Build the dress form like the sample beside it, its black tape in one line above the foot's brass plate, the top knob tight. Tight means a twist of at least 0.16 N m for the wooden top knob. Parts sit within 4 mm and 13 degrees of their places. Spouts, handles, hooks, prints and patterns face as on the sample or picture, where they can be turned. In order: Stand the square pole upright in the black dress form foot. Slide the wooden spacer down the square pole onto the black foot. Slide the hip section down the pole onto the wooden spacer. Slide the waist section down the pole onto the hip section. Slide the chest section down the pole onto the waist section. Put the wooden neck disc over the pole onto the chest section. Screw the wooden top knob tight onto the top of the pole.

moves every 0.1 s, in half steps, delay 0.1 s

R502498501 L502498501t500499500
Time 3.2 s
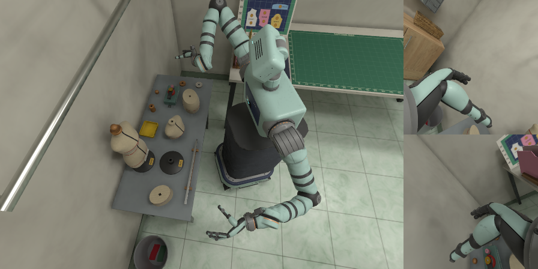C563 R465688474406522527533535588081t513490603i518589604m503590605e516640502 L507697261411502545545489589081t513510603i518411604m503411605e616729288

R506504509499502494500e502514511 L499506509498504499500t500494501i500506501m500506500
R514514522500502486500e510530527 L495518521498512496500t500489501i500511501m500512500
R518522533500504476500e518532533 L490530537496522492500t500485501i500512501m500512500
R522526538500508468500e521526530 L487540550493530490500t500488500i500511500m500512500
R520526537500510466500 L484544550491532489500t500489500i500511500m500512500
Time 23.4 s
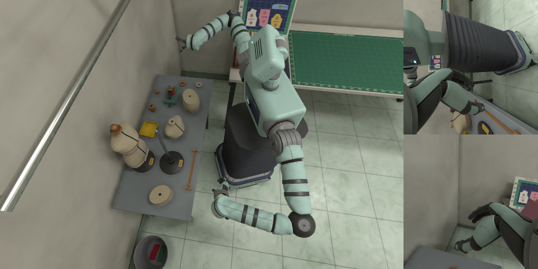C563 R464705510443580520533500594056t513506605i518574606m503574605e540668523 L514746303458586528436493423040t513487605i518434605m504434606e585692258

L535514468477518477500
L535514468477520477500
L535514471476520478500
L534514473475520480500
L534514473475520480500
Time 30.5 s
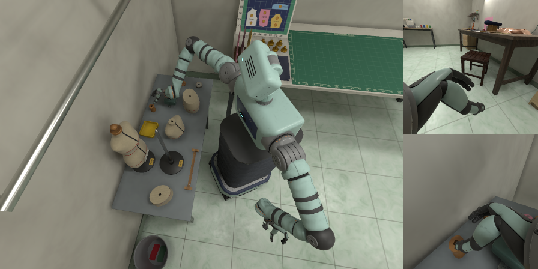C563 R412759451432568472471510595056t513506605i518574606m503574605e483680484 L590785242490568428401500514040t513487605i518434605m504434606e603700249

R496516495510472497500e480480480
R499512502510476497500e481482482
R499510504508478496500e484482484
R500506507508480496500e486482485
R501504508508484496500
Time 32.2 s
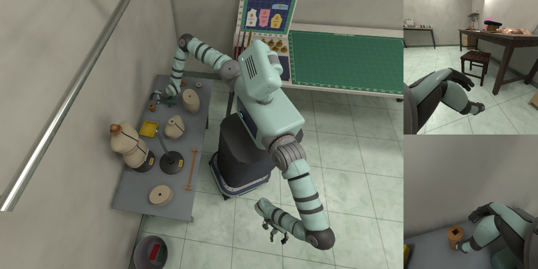C563 R410765451450577460438500578056t513506605i518574606m503574605e476671477 L590785242490568428401500514040t513487605i518434605m504434606e603700249

R496504492
R490516483
R488522482
R489524485
R490522490
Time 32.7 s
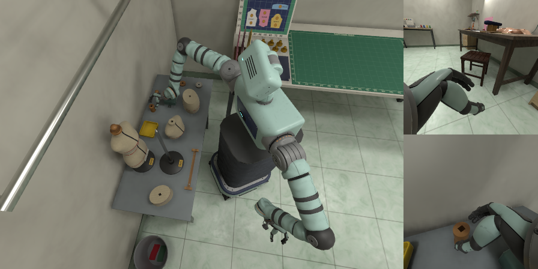C563 R408770448450576460438500578056t513506605i518574606m503574605e473675474 L590785242490568428401500514040t513487605i518434605m504434606e603700249

R490518493
R493510495
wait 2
Rm500499500
Rt500504500i500496500m500495500
hold
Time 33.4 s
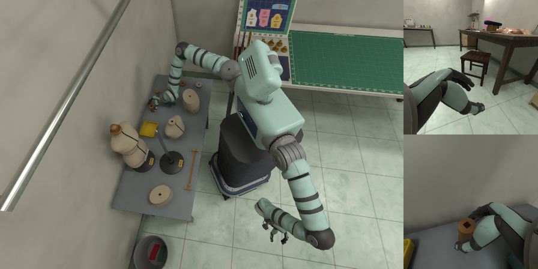C563 R406773447450577460438500578056t513506605i518574606m504574605e471679471 L590785242490568428401500514040t513487605i518434605m504434606e603700249

Rt500504500m500495500
Rt500504500i500496500m500495500
Rt500504500i500496500m500495500
Rt500504500i500496500m500495500
Rt500504500i500495500m500495500
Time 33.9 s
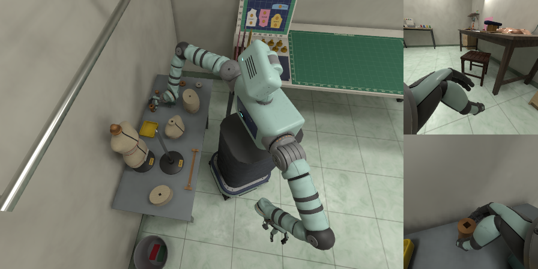C563 R406773447450577460438500578044t513511605i518569606m504567605e471679471 L590785242490568428401500514040t513487605i518434605m504434606e603700249

Rt500504500i500495500m500495500
Rt500504500i500494500m500495500
Rt500499500i500494500m500499500
Rt500499500i500494500
Rt500506499i500497499m500497499
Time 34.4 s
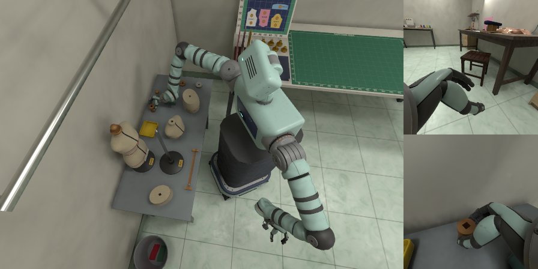C563 R406773447450577460438500578034t513514605i518561606m504561606e471679471 L590785242490568428401500514040t513487605i518434605m504434606e603700249

Rt501516497i500494498m500495498
Rt501519496i500491497m500494498
Rt501515497i500492498m500496499
Rm500495499
R501488498i499491498
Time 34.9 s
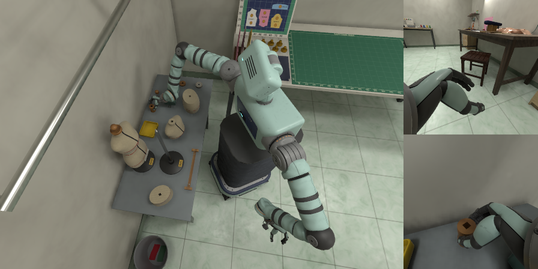C563 R406773447450577460438500578031t513516604i518560605m503560605e471679471 L590785242490568428401500514040t513487605i518434605m504434606e603700249

R503478500t501515497
R502474501
R500476500
R502484501t501516497i500490498
Rm500494498
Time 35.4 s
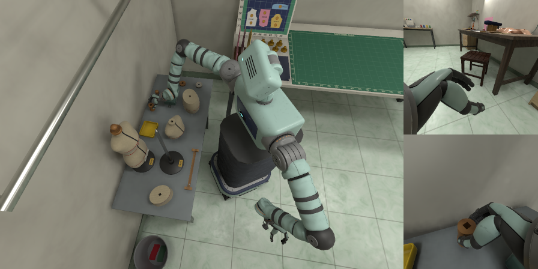C563 R406769447450577460438500579031t513516604i517560605m503560605e472675473 L590785242490568428401500514040t513487605i518434605m504434606e603700249

hold
Rt501517496i499489497
Rt501518496
R505478493499502502500
R508454486499504502500m501494498
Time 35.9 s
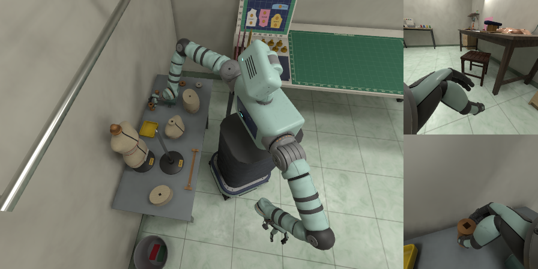C563 R406768447450577460438500578031t513516604i517560605m503559605e472675473 L590785242490568428401500514040t513487605i518434605m504434606e603700249

R515436469500506500500t501519496i500488497
R520424448502508501500
R525420437500508500500
R528422429500508500500
R530426428500510500500e485470477
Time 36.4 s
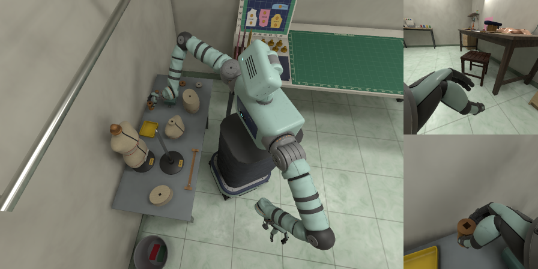C563 R410751436447576463443500582031t513516604i518559605m504559605e474666475 L590785242490568428401500514040t513487605i518434605m504434606e603700249

R529428425500512500500
R529428425500510500500
R530430423500510500500
R531430426500512500500
R531430426500510500500
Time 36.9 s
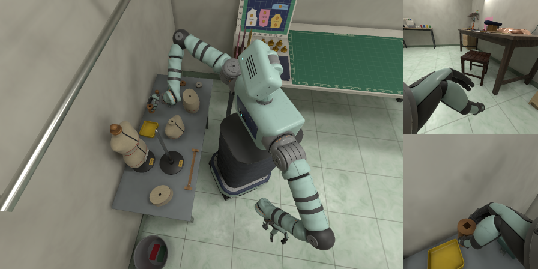C563 R418732415443576469451500587031t513516604i518559605m504559605e470658466 L590785242490568428401500514040t513487605i518434605m504434606e603700249

R532428424500510500500e477458429
R532428424500510500500e481450423
R531426426500510500500
R530424428500510500500
R532422432501510498500
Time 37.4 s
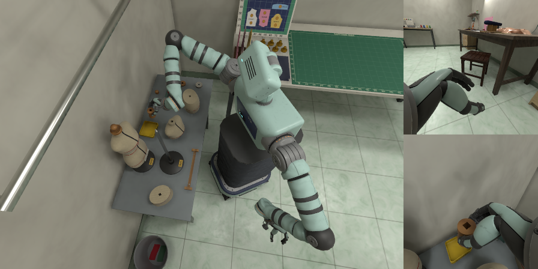C563 R427713395441576475460499592031t513516604i518559605m504559605e465646448 L590785242490568428401500514040t513487605i518434605m504434606e603700249

R531420436500510497500t502519495m500493498
R530418440500508497500
R529418442501506498500
R528416444
R530416445501502498500
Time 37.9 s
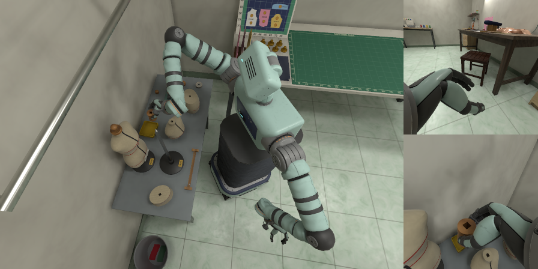C563 R435691377440578480468499595031t513516604i518560605m503559605e470629430 L590785242490568428401500514040t513487605i518434605m504434606e603700249

R531416446500502497500
R530416445501502498500
R530422448501502498500
R528432451
R520452462
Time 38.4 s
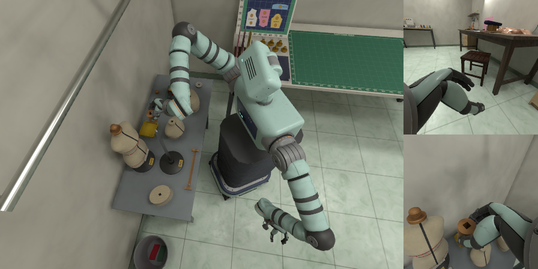C563 R443668361441579483470499595031t513516604i518560605m503559605e481617416 L590785242490568428401500514040t513487605i518434605m504434606e603700249

R512474477
R508490489
R503494495
R503496500
hold
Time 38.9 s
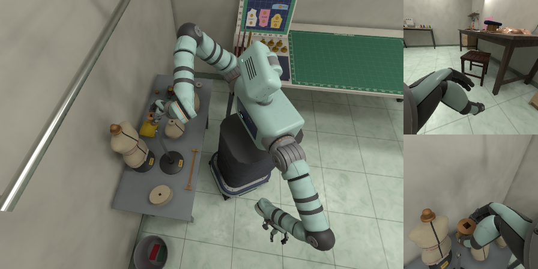C563 R446662354441579483470499595031t513516604i518560605m503559605e486614410 L590785242490568428401500514040t513487605i518434605m504434606e603700249

hold
hold
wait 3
R501498506
hold
hold
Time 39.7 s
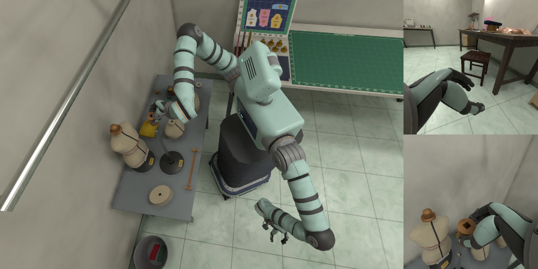C563 R446662354441579482470499595031t513516604i518560605m503559605e486614410 L590785242490568428401500514040t513487605i518434605m504434606e603700249

R503498490
R502500477500502497500
R503506475
R503510482
R500516493
